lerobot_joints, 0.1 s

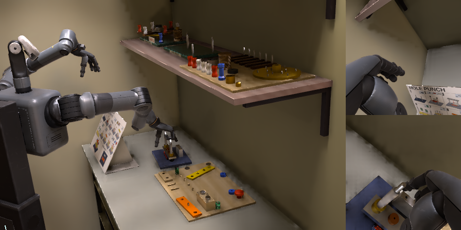R joints 76 51 -106 82 49 -60 113, 691 -267 909, 1 -2 -100, 75 -66 2, 71, tips 17 -13 122, 29 105 124, 6 44 75, -13 40 66. L joints 82 58 -44 116 71 -102 69, 556 88 1315, 0 0 -100, -100 0 0, 96, tips 17 13 122, 29 -106 123, 6 -107 125, -18 -107 121. Torso joints 740. Base. Camera -1045 -1360 1779, 81 49 -33, 49 -87 -7
{"right_j1.pos": 76.4, "right_j2.pos": 50.9, "right_j3.pos": -105.9, "right_j4.pos": 82.4, "right_j5.pos": 48.5, "right_j6.pos": -59.6, "right_j7.pos": 112.8, "right_grip.pos": 74, "right_thumb_x.pos": 16.7, "right_thumb_y.pos": -12.9, "right_thumb_z.pos": 121.8, "right_index_x.pos": 29.0, "right_index_y.pos": 105.3, "right_index_z.pos": 123.7, "right_middle_x.pos": 5.6, "right_middle_y.pos": 43.6, "right_middle_z.pos": 75.1, "right_ring_x.pos": -13.1, "right_ring_y.pos": 40.3, "right_ring_z.pos": 66.2, "left_j1.pos": 81.9, "left_j2.pos": 57.8, "left_j3.pos": -44.1, "left_j4.pos": 116.4, "left_j5.pos": 70.8, "left_j6.pos": -101.7, "left_j7.pos": 69.1, "left_grip.pos": 100, "left_thumb_x.pos": 16.9, "left_thumb_y.pos": 12.7, "left_thumb_z.pos": 121.9, "left_index_x.pos": 29.1, "left_index_y.pos": -106.0, "left_index_z.pos": 123.5, "left_middle_x.pos": 5.6, "left_middle_y.pos": -106.9, "left_middle_z.pos": 124.6, "left_ring_x.pos": -18.0, "left_ring_y.pos": -107.0, "left_ring_z.pos": 121.0, "t1.pos": 739.7, "forward.pos": 0.0, "left.pos": 0.0, "turn_left.pos": 0.0}

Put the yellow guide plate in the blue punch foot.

{"right_j1.pos": 78.4, "right_j2.pos": 52.8, "right_j3.pos": -106.2, "right_j4.pos": 84.9, "right_j5.pos": 50.1, "right_j6.pos": -61.2, "right_j7.pos": 113.1, "right_grip.pos": 57, "right_thumb_x.pos": 16.7, "right_thumb_y.pos": -0.2, "right_thumb_z.pos": 123.5, "right_index_x.pos": 28.0, "right_index_y.pos": 95.1, "right_index_z.pos": 124.8, "right_middle_x.pos": 5.6, "right_middle_y.pos": 43.8, "right_middle_z.pos": 75.7, "right_ring_x.pos": -13.3, "right_ring_y.pos": 39.8, "right_ring_z.pos": 65.8, "left_j1.pos": 81.6, "left_j2.pos": 57.9, "left_j3.pos": -44.2, "left_j4.pos": 116.8, "left_j5.pos": 70.6, "left_j6.pos": -101.6, "left_j7.pos": 69.2, "left_grip.pos": 100, "left_thumb_x.pos": 16.9, "left_thumb_y.pos": 12.7, "left_thumb_z.pos": 121.9, "left_index_x.pos": 29.1, "left_index_y.pos": -106.0, "left_index_z.pos": 123.5, "left_middle_x.pos": 5.6, "left_middle_y.pos": -106.9, "left_middle_z.pos": 124.6, "left_ring_x.pos": -18.0, "left_ring_y.pos": -107.0, "left_ring_z.pos": 121.0, "t1.pos": 742.2, "forward.pos": 0.0, "left.pos": 0.0, "turn_left.pos": 0.0}
